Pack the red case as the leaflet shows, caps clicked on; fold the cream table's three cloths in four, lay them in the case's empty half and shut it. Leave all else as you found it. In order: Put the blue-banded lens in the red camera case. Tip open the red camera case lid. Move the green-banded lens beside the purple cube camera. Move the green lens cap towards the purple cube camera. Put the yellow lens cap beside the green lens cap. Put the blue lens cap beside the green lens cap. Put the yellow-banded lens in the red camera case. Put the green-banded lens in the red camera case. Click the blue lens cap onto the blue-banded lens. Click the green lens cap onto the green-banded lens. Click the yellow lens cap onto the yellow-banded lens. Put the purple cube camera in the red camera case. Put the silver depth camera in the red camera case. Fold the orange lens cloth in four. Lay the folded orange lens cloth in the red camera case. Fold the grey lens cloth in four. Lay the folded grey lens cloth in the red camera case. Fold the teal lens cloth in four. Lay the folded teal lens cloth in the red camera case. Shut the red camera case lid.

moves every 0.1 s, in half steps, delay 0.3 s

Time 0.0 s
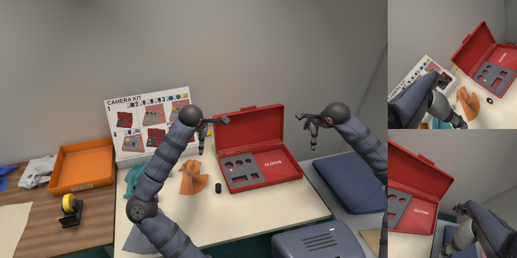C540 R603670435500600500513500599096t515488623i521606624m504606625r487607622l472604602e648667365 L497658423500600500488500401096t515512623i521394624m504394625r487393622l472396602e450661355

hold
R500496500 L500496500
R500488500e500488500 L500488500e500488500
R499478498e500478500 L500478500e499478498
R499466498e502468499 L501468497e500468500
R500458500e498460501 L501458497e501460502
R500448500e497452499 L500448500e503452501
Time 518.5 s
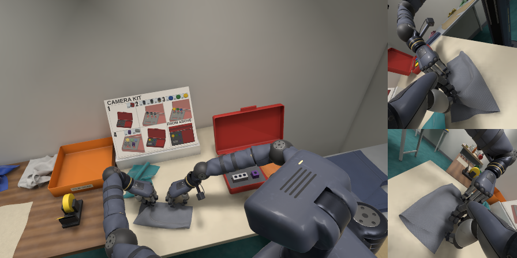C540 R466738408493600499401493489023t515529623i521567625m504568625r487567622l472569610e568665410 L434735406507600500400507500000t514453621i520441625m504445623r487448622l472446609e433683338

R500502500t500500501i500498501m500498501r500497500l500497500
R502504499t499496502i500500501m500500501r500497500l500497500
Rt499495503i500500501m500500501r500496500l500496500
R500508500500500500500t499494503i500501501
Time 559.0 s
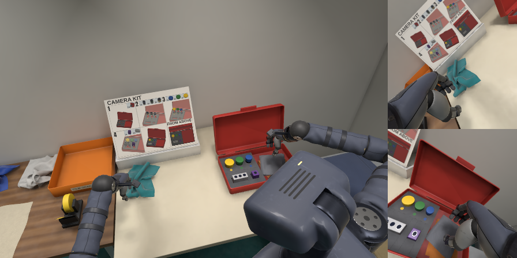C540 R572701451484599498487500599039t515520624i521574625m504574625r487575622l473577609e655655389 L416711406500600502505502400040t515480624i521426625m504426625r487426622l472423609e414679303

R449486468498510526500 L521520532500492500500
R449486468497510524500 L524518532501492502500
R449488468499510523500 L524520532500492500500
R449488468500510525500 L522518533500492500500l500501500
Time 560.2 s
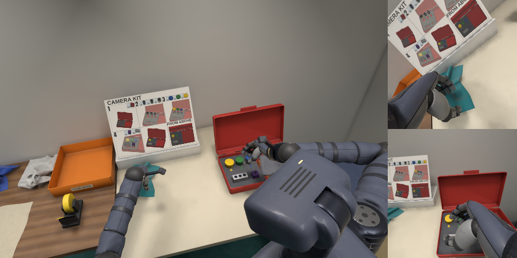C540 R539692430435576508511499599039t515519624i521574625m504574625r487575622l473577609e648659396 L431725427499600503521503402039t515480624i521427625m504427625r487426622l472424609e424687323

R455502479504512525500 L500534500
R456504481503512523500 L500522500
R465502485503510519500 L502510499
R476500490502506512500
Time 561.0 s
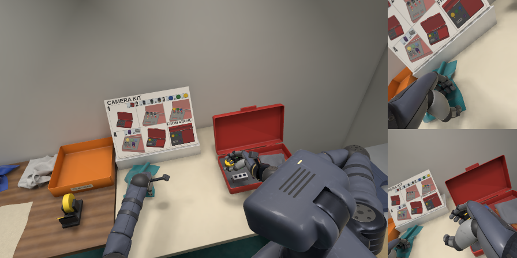C540 R520692423417550523527500596039t515519624i521574625m504574625r487575622l473577609e630671405 L432737428499600503522504403039t515480624i521427625m504427625r487426622l472424609e427692323

hold
hold
hold
R501502502
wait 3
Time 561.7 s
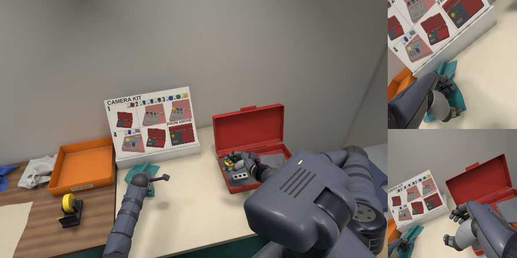C540 R520692423417550523527500596039t515519624i521574625m504574625r487575622l473577609e630672405 L432737429499600504522504403039t515480624i521427625m504427625r487426622l472424609e427692323

hold
L500502500
L500504500
hold
L500502500
L500502500
L500504500
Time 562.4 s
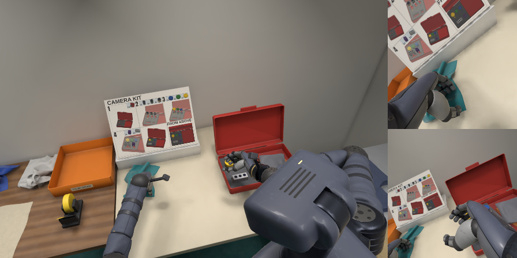C540 R520692423417550523527500596039t515519624i521574625m504574625r487575622l473577609e630672405 L432737429499600503522504403039t515480624i521427625m504427625r487426622l472424609e427693323

hold
L500502500t500497500i500501500r500506500l500505500
L500502500t501488498i500506499m500503499
L500504500t502477495i500511498m500506499
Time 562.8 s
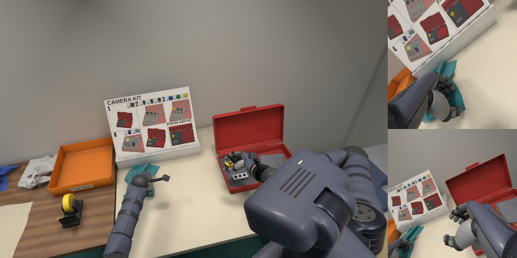C540 R520692423417550523527500596039t515519624i521574625m504574625r487575622l473577609e630672405 L432738429499600503522504403039t515480624i521427625m504427625r487426622l472424609e427693323

Lt502475493i500513497m500508498r500503500l500503500
L500502500t501487496i500508498m500506499r500503500l500504500
L500502500t500500501i500502500m500504500r500505500l500506500
Lt499508504i500498502r500505500l500505500
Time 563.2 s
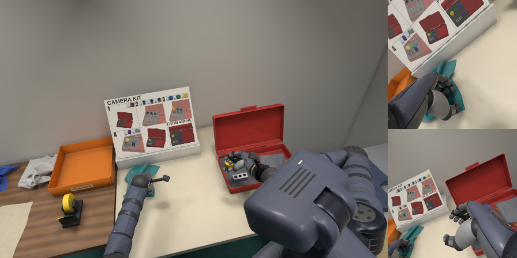C540 R520692423417550523527500596039t515519624i521574625m504574625r487575622l473577609e630672405 L432738429499600503522504403017t516465621i521435624m504431624r487431622l472429609e428693323

L500502500t499509504m500500501r500504500l500504500
L500504500t499507502m500501501r500504500l500503500
Ll500503500
L501504497t500504501
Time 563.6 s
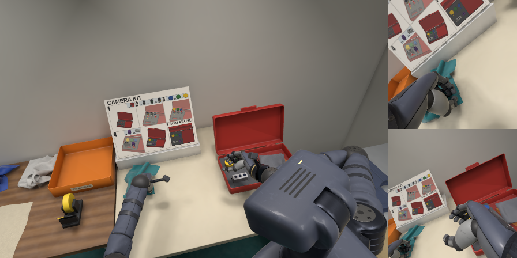C540 R520692423417550523527500596039t515519624i521574625m504574625r487575622l473577609e630672405 L432739429499600504522504403009t516461622i521438624m504436624r487437622l472435609e428693323

Lt500504501r500502499
L499506498i500499501
Lt500504502
Lt500505501i500498500m500499500r500499500
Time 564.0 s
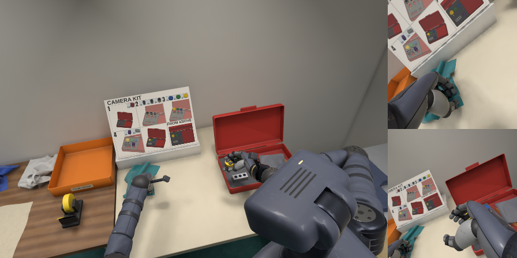C540 R520692423417550523527500596039t515519624i521574625m504574625r487575622l473577609e630672405 L432739429499600504522504403013t515465622i521438624m504436625r487440622l472438609e428693323

Lt500507501i500496500m500497500r500495501l500495500
Lt500509501i500494500m500495500r500490500l500491500
Lt499510502i500494501m500495501r500490500l500490500
Lt499510502i500495501
Lt500509501i500498500m500498500
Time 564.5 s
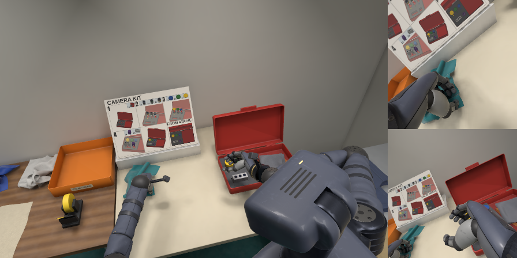C540 R520692423417550523527500596039t515519624i521574625m504574625r487575622l473577609e630672405 L432739429499600504522504403019t515468623i521435625m504434625r487436622l472434609e428693323

Lt500509501
L499510498t500509501
Lt500498501i500502500m500501500r500506500l500506500
Lt501488498i500506499m500504499
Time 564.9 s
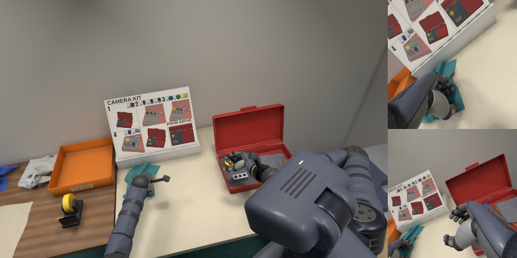C540 R520692423417550523527500596039t515519624i521574625m504574625r487575622l473577609e630672405 L432739429499600504522504403029t515474624i521430625m504430625r487430622l472428609e428693324

Lt502479494i500511497m500506498
Lt503478493i500511497m500506498r500502500l501502500
Lt501493498i500504499m500503500r500502500l501502500
Lt500502502i500500501r500502500l500502500
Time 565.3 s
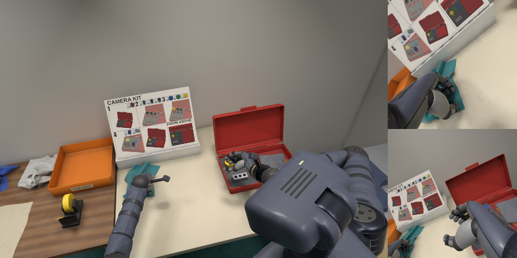C540 R520692423417550523527500596039t515519624i521574625m504574625r487575622l473577609e630672405 L432739429499600503522504403014t515464622i521436624m504434624r487435622l472433609e428693323

Lt499505502i500499501r500503500l500503500
L499506498t499506503i500498502r500503500l500503500
L500508500t499506502m500500501r500503500l500503500
Lt500505502i500497501
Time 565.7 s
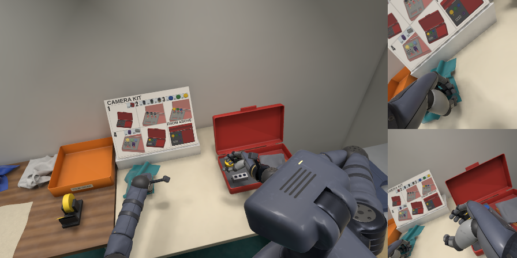C540 R520692423417550523527500596039t515519624i521574625m504574625r487575622l473577609e630672405 L432739429499600504522504403005t516458621i521441623m504437624r487438622l472436609e428693323

Lt500505502i500496501
Lt500506502i500496501m500499501r500498500l500498500
Lt500508502m500500501r500496500l500496500
Lt499509503
Lt500502501r500503500l500502500
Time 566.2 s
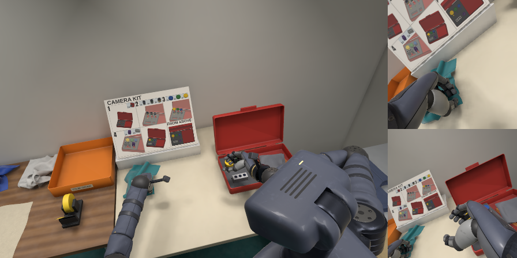C540 R520692423417550523527500596039t515519624i521574625m504574625r487575622l473577609e630672405 L432739429499600504522504403009t515462622i521439624m504437625r487440622l472438609e428693323

L501510497t501492498i500504499m500502499l500504500
L500508496t502483494i500510497m500505498
L499508498t502484494m500505498
Lt502481491i499511496m500506498r500501500l500501500
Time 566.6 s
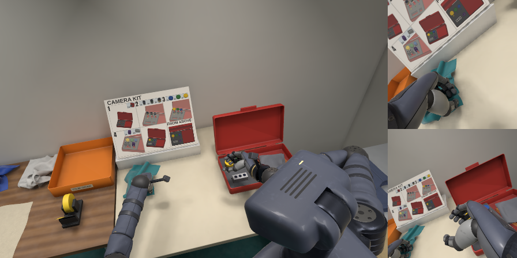C540 R520692423417550523527500596039t515519624i521574625m504574625r487575622l473577609e630672405 L432739429499600504522504403010t515463623i521438625m504437625r487440622l472438609e428693324

Lt503478489i499513496m500506498r500501500l500502500
R500500500 Lt503478488i499513495
Lt503478488i500514495m500505498r500502500l500502500
L499506498t504477488i500515494m501506498r500502500l500502500
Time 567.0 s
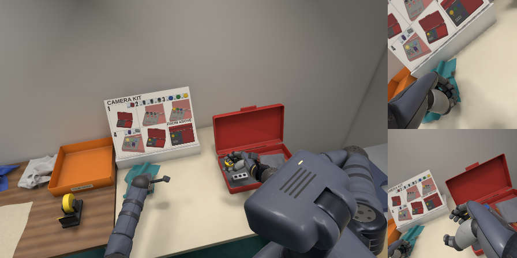C540 R520692423417550523527500596039t515519624i521574625m504574625r487575622l473577609e630672405 L432739429499600504522504403000t516455621i520442624m504443623r487442621l472440609e428693323

Lr500502500
Li499516494r500502500
Lt503477488i498516494l501501500
hold
Lm500507498r500501500l500501500
Li498517493m500507497l500501500
hold
Lt504476487r500501500l500501500
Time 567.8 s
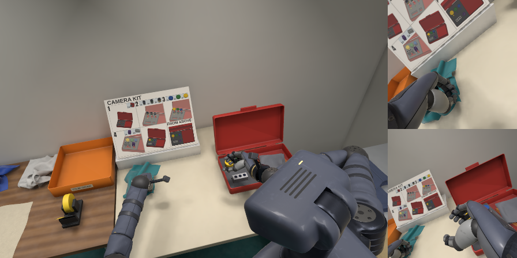C540 R520692423417550523527500596039t515519624i521574625m504574625r487575622l473577609e630672405 L432739429499600504522504403000t516454621i521442624m505444624r487445622l473443609e428693323

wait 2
Li500518493
Lm500507497
L499504498
L499496498
L499484498
L500472500
L502464499
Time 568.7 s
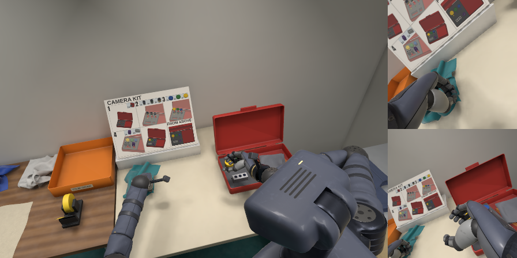C540 R520692423417550523527500596039t515519624i521574625m504574625r487575622l473577609e630672405 L432739429499600504522504403000t515454621i521442625m504444624r487447622l472445609e428693323

L503464496
L503466496498502501500
L501468497497502499500
L501470497
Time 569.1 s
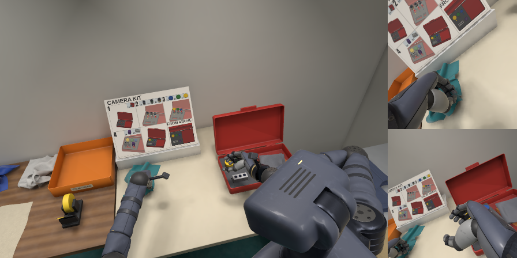C540 R520692423417550523527500596039t515519624i521574625m504574625r487575622l473577609e630672405 L432732428499600504522504403000t515454621i521441625m504444624r487447622l472445609e426691323

L501478497
L500488500
L500496500
hold
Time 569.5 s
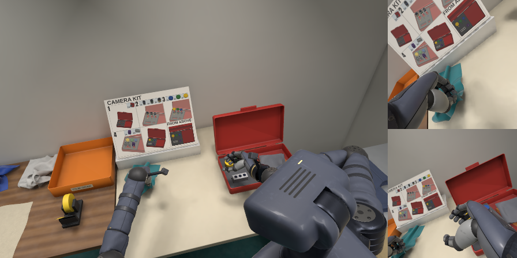C540 R520692423417550523527500596039t515519624i521574625m504574625r487575622l473577609e630672405 L432726428499600503521503402000t515454621i521441625m504444624r487447622l472445609e426689324

hold
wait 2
L502486499
L501470497500502500500
L503454496
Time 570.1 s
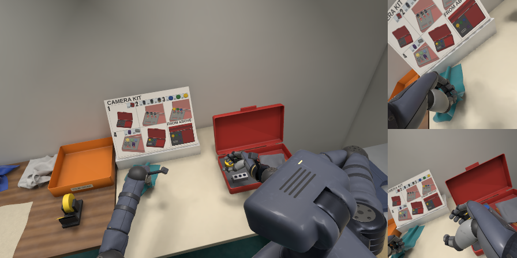C540 R520692423417550523527500596039t515519624i521574625m504574625r487575622l473577609e630672405 L432725428499600502521503402000t515454621i521441625m504444624r487447622l472445609e425688324

L504446495500502500500l500501500
L507442496500502500500
L505442497500502500500
L505444497500502500500
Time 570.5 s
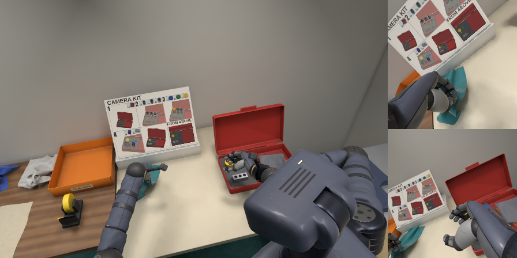C540 R520692423417550523527500596039t515519624i521574625m504574625r487575622l473577609e630672405 L433718427499600503521503402000t515454621i521441625m504444624r487447622l472445609e424686324

L504444495e492470506
L504442495500502500500
L504442495
L507444496500502500500
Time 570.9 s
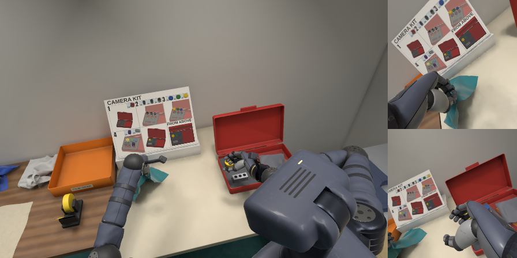C540 R520692423417550523527500596039t515519624i521574625m504574625r487575622l473577609e630672405 L434704426499600503519503402000t515454621i521441625m504444624r487447622l472446609e423680326

L507444496500504500500
L508444498
L510444497
L512444496499502498500
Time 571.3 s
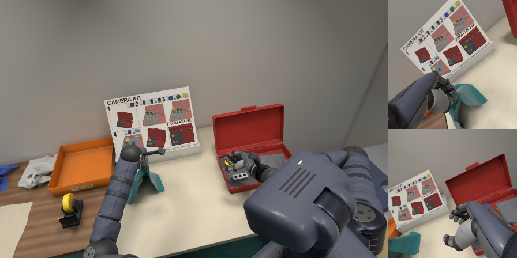C540 R520692423417550523527500596039t515519624i521574625m504574625r487575622l473577609e630672405 L435692425499600503517503402000t515454621i521441625m504444624r487447622l472446609e422675328

L513444495
L514444497498504501500
L517444498
L520446499500504500500
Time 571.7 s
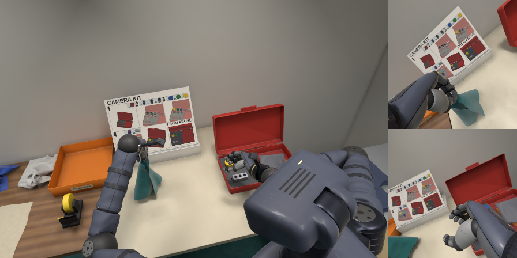C540 R520692423417550523527500596039t515519624i521574625m504574625r487575622l473577609e630672405 L437680425500600503516503401000t515454621i521441625m504444624r487447622l472446609e423669331

L521448498500504500500
L523448497500504500500
L526448497500504500500
L530452500500504500500
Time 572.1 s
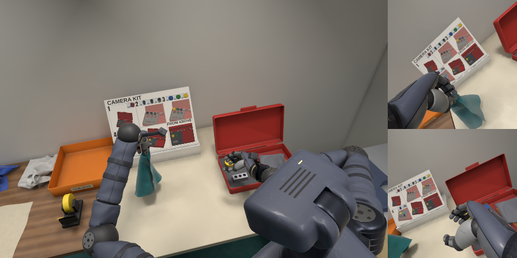C540 R520692423417550523527500596039t515519624i521574625m504574625r487575622l473577609e630672405 L442669424499600502513502401000t515454621i521441625m504444624r487447622l472446609e424663334

L536456499500504500500e510470515
L540460499500504500500
L545464499500504500500
L547470500500504500500
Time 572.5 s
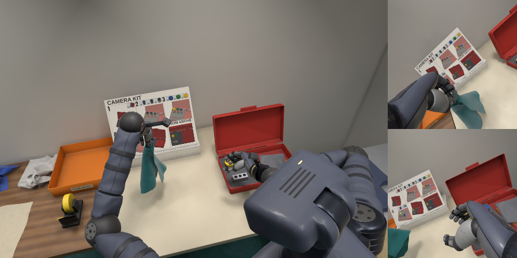C540 R520692423417550523527500596039t515519624i521574625m504574625r487575622l473577609e630672405 L448658424499600502510502401000t515454621i521441625m504444624r487447622l472446609e427657338

L550472500500504500500
L553478501500504500500
L555482500500504500500
L555484500
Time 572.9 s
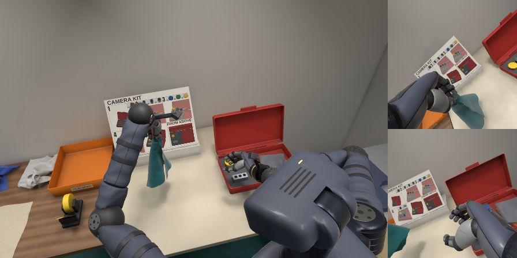C540 R520692423417550523527500596039t515519624i521574625m504574625r487575622l473577609e630671405 L457652424499600503508503400000t515454621i521441625m504444624r487447622l472446609e429654341

L553486501500502500500
L541488501500502500500
L527490499
L512496501500502500500
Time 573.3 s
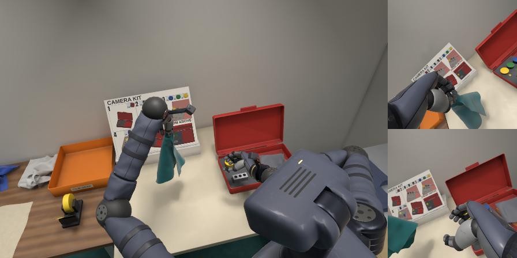C540 R520692423417550523527500596039t515519624i521574625m504574625r487575622l473577609e630671405 L470648424499600502505502400000t515454621i521441625m504444624r487447622l472446609e435650347

hold
L500500500
hold
hold
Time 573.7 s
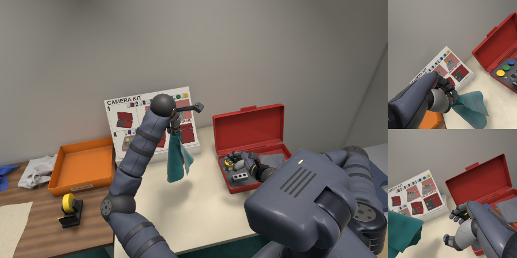C540 R520692423417550523527500596039t515519624i521574625m504574625r487575622l473577609e630671405 L473647424499600502504503400000t515454621i521441625m504444624r487447622l472446609e437649349

hold
hold
hold
hold
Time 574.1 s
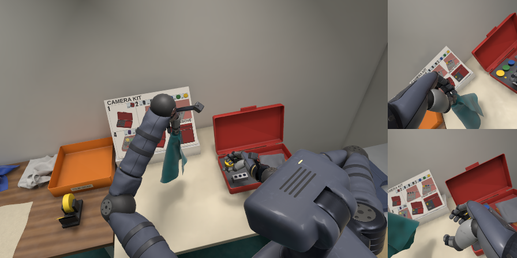C540 R520692423417550523527500596039t515519624i521574625m504574625r487575622l473577609e630671405 L473647424499600502504502400000t515454621i521441625m504444624r487447622l472446609e437649349

hold
hold
hold
hold
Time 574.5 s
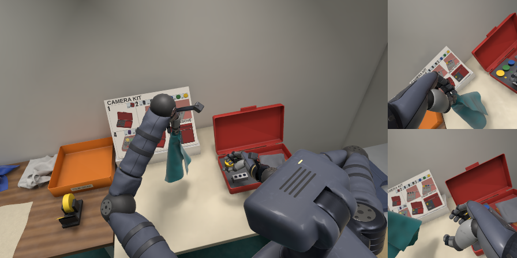C540 R520692423417550523527500596039t515519624i521574625m504574625r487575622l473577609e630671405 L473647424499600502504502400000t515454621i521441625m504444624r487447622l472446609e437649349

hold
hold
hold
hold
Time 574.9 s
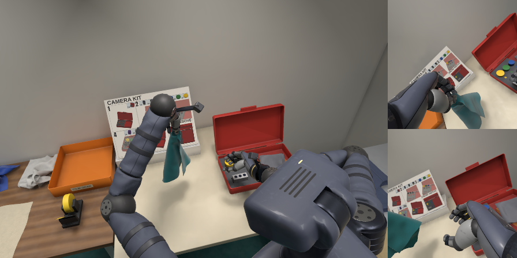C540 R520692423417550523527500596039t515519624i521574625m504574625r487575622l473577609e630671405 L473647424499600502504502400000t515454621i521441625m504444624r487447622l472446609e437649349

hold
hold
hold
hold
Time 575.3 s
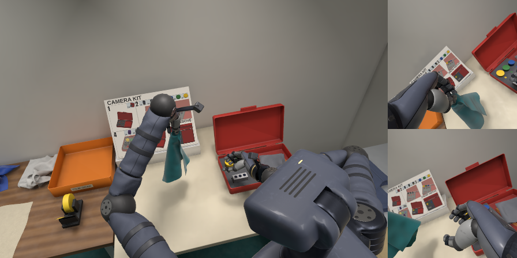C540 R520692423417550523527500596039t515519624i521574625m504574625r487575622l473577609e630671405 L473647424499600502504502400000t515454621i521441625m504444624r487447622l472446609e437649349

hold
hold
hold
hold
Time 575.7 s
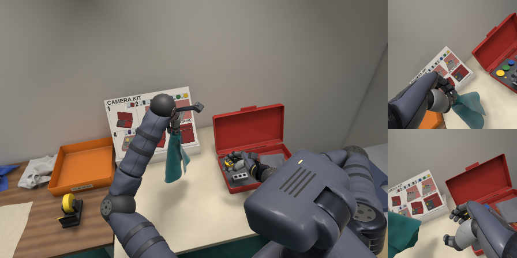C540 R520692423417550523527500596039t515519624i521574625m504574625r487575622l473577609e630671405 L473647424499600502504502400000t515454621i521441625m504444624r487447622l472446609e437649349

hold
hold
hold
hold
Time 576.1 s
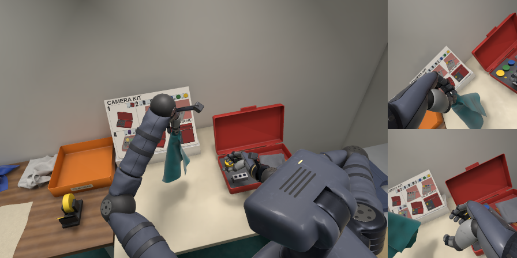C540 R520692423417550523527500596039t515519624i521574625m504574625r487575622l473577609e630671405 L473647424499600502504502400000t515454621i521441625m504444624r487447622l472446609e437649349

hold
hold
hold
hold
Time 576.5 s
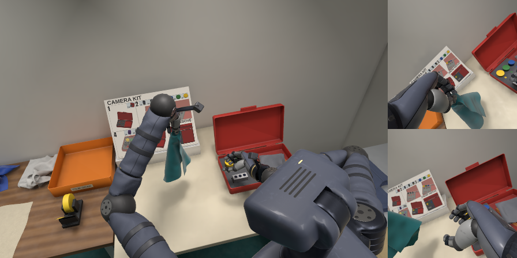C540 R520692423417550523527500596039t515519624i521574625m504574625r487575622l473577609e630671405 L473647424499600502504502400000t515454621i521441625m504444624r487447622l472446609e437649349

hold
hold
hold
hold
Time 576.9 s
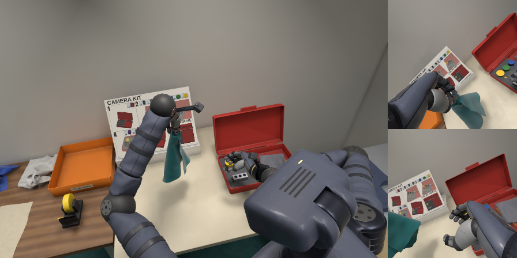C540 R520692423417550523527500596039t515519624i521574625m504574625r487575622l473577609e630671405 L473647424499600502504502400000t515454621i521441625m504444624r487447622l472446609e437649349

hold
hold
hold
hold
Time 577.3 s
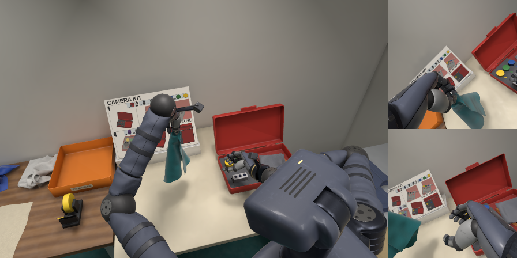C540 R520692423417550523527500596039t515519624i521574625m504574625r487575622l473577609e630671405 L473647424499600502504502400000t515454621i521441625m504444624r487447622l472446609e437649349

hold
hold
hold
hold
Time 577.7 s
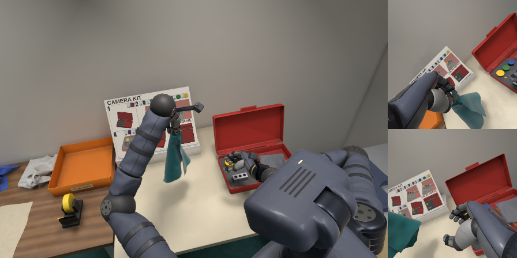C540 R520692423417550523527500596039t515519624i521574625m504574625r487575622l473577609e630671405 L473647424499600502504502400000t515454621i521441625m504444624r487447622l472446609e437649349

hold
hold
hold
hold
hold
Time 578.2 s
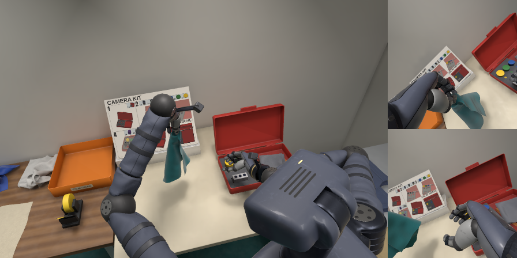C540 R520692423417550523527500596039t515519624i521574625m504574625r487575622l473577609e630671405 L473647424499600502504502400000t515453621i521441625m504444624r487447622l472446609e437649349

hold
hold
hold
hold
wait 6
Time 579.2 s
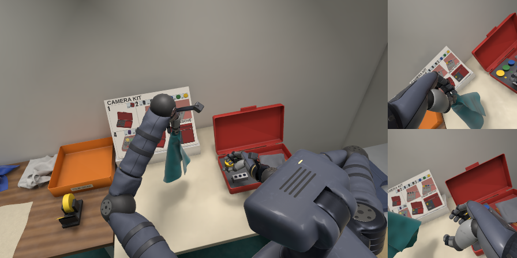C540 R520692423417550523527500596039t515519624i521574625m504574625r487575622l473577609e630671405 L473647424499600502504502400000t515454621i521441625m504444624r487447622l472446609e437649349

hold
hold
hold
hold
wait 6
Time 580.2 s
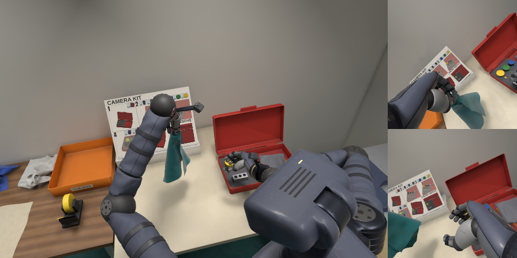C540 R520692423417550523527500596039t515519624i521574625m504574625r487575622l473577609e630671405 L473647424499600502504502400000t515453621i521441625m504444624r487447622l472446609e437649349

hold
hold
hold
hold
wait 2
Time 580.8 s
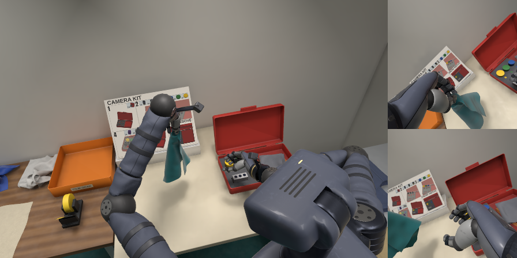C540 R520692423417550523527500596039t515519624i521574625m504574625r487575622l473577609e630671405 L473647424499600502504502400000t515454621i521441625m504444624r487447622l472446609e437649349

hold
hold
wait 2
R498500496500502500500 L499500498500494500500
R495498496500504500500 L500500500500488500500
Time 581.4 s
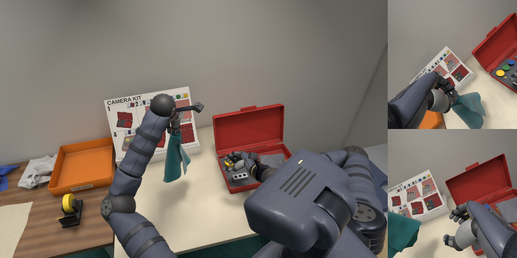C540 R520692423417550523527500596039t515519624i521574625m504574625r487575622l473577609e630671405 L473647424499600502504502400000t515454621i521441625m504444624r487447622l472446609e437649349

R493498495500504500500 L500500500500484500500
R492498493501504502500 L500500500500480500500
R491498491501506502500 L500498500500478500500
R491498491t500501500 L502498499500478500500
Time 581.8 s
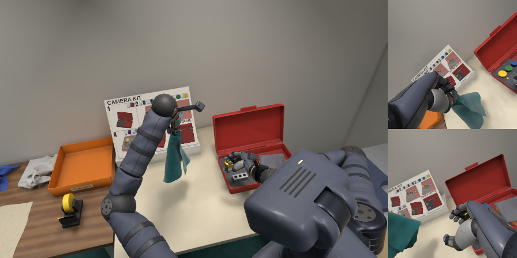C540 R519692423417550525529500596039t515519624i521574625m504574625r487575622l473577609e629672405 L473647424499600502510502400000t515454621i521441625m504444624r487447622l472446609e437649349

R489498492500504500500m500499500 L502498499500478500500e506488503
R492498493500506500500 L502500499501480502500e501480497
R492498493500506500500e475516504 L500500500501480502500e499472494
R491498491500504500500t500501500m500501500r500499500l500499500e479520502 L500500500500478500500e498468492
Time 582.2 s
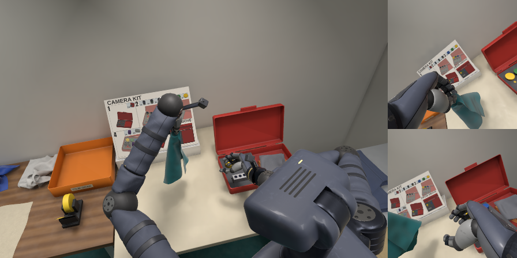C540 R517692421417549528532500595039t515520624i521574625m504574625r487575622l473577609e625673407 L473647424499600502526502403000t515454621i521442625m504444624r487447622l472446609e438647350

R491498491500504500500t501500500i500499500m500499500e477516503 L500500500500478500500e499468494
R492498493501506502500 L500498500500478500500m501508497e501470493
R490498494501506502500m500499500 L500498500500478500500e503468494
R489498492500504500500t500501500m500501500 L500500500500478500500i499519493r500501500e506466494
